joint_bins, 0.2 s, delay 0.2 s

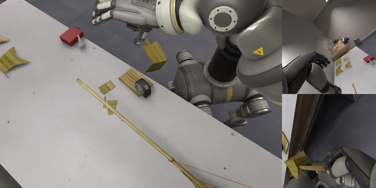R joints 37 60 -25 100 112 -83 57, 472 -220 757, -57 82 0, 28 20 -94, 0, tips 14 34 104, 18 43 105, 4 41 105, -10 38 102, -23 40 92. L joints 53 102 16 120 118 -51 3, 572 273 1206, 37 -26 -89, -74 50 -45, 66, tips 12 0 104, 18 -79 105, 4 -78 106, -11 -79 102, -23 -80 90. Torso joints 126. Camera 578 566 1466, -8 -48 -87, -99 14 1

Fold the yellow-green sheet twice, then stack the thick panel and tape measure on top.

145 127 127 140 132 119 147 0 128 128 128 128 128 128 128 128 128 128 128 128 128 128 128 128 128 128 128 128 128 128 209 128 128 128 128 128 128 128 128 128 128 128 128 128 128 128 128
